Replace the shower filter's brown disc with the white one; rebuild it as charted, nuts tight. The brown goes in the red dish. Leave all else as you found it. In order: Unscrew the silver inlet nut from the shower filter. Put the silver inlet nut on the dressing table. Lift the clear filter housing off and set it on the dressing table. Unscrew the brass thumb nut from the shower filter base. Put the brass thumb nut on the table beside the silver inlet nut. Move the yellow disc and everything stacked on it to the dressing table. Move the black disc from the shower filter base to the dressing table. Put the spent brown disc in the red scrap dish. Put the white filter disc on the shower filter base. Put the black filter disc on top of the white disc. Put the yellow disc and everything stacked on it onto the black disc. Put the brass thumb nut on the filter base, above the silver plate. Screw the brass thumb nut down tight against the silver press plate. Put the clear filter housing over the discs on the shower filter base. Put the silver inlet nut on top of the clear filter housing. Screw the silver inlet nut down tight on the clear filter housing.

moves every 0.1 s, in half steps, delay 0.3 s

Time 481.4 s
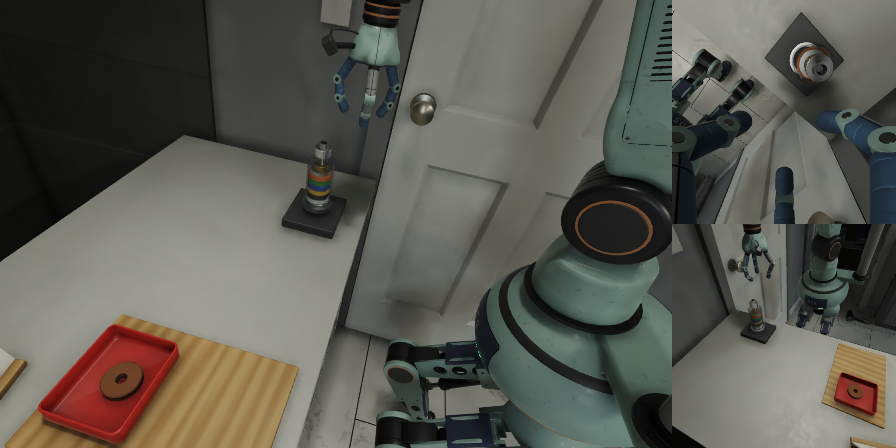C538 R521563417500600500504500600064t500460646i535520646m465521647e579471362

done
